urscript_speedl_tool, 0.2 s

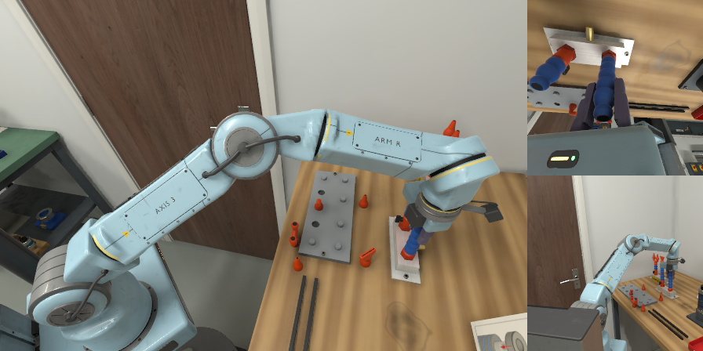R 265 503 308, 0 100 -1, 6 -1 -100, 24. Camera 633, -8 69 72, 99 12 0

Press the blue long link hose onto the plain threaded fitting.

speedl(in_tool([0.001, 0.000, 0.013, 0.00, 0.00, 0.00]), a=5)
rq_move(255)
